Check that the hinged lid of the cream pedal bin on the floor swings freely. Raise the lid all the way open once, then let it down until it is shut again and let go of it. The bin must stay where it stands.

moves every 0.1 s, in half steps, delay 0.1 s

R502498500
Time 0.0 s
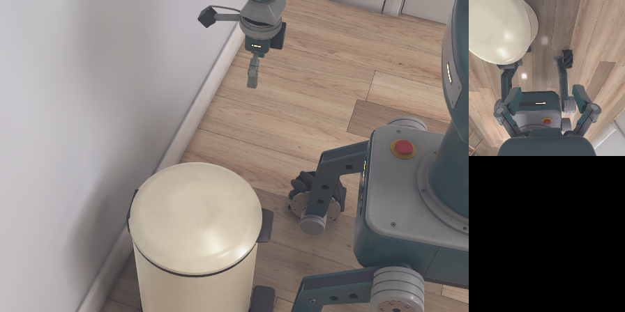C551 R520707462499600500521500598070

R500500492500496502500
R495506482502488506500
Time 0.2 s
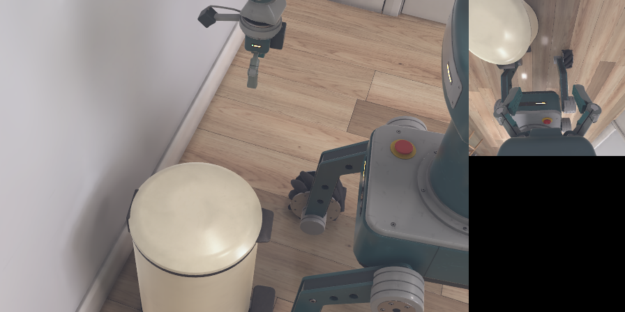C551 R520708462499600500520500598070

R493516470505478512500
R490526460507472514500
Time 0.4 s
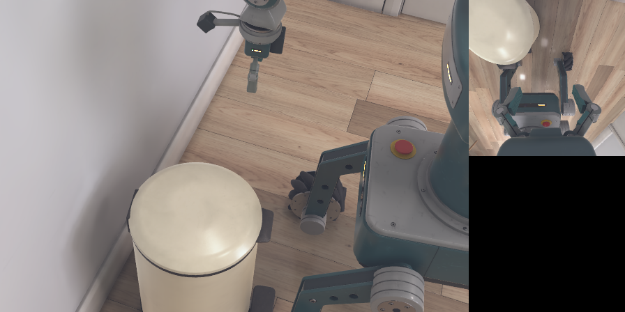C551 R519709460496600501515499599070

R490530454509468514500
R492530454509466516500
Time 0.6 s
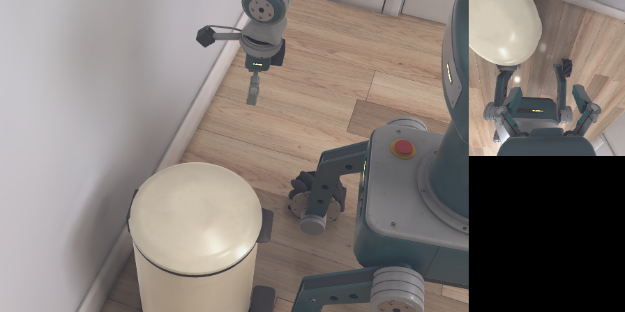C551 R518713454490599504501496600070

R494530456511466516500
R496530458511468514500
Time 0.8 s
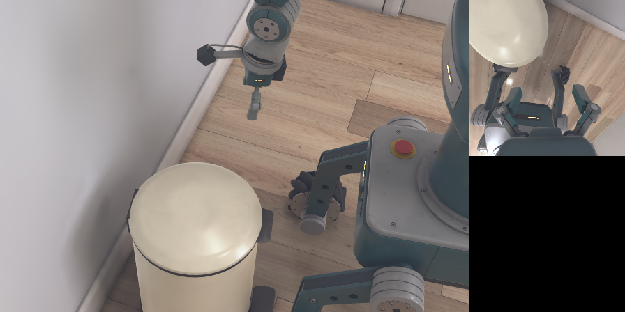C551 R517716450485599505491493599070

R498530458511468514500
R500530460511468516500
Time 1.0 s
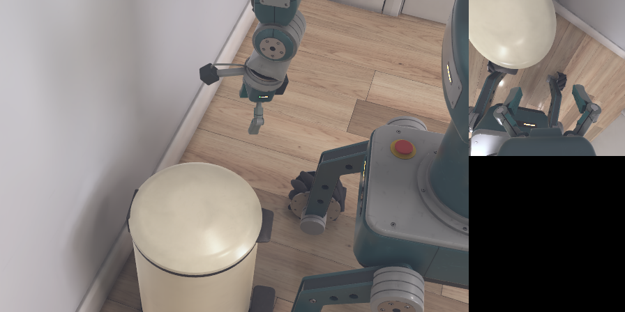C551 R516720444478597508477487596070

R502530462513468515500
R504528464515468513500
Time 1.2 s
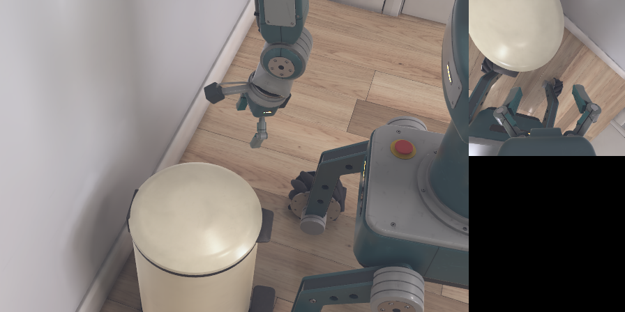C551 R517724440472595509466481592070

R506528464515468513500
R508530466515468513500
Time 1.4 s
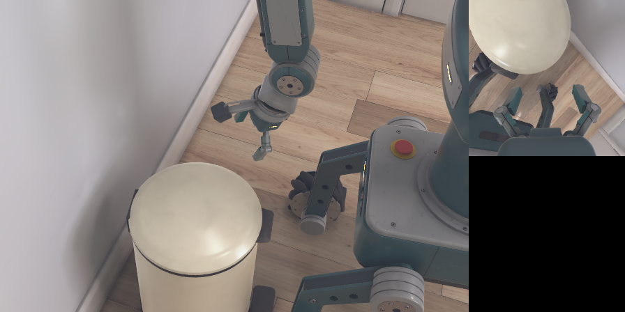C551 R517727436466593511457474586070

R511530467515470513500
R513528467517470511500
